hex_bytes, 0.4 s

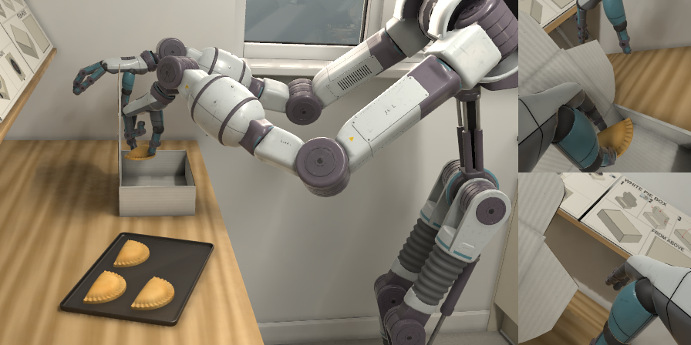R -432 455 1773, -45 88 -17, -83 -48 -28, 119, tips 21 -14 152, 30 130 154, 6 130 154. L -281 532 1597, 0 100 0, 93 0 -37, 19, tips 22 -31 153, 23 -84 154, 9 -56 78. Base. Camera 1507, 2 34 94, 100 -6 0

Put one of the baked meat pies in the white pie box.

80080080080080080000080080080080080080080080080080380F9968397FA785F77800800800800800800800800800800800800
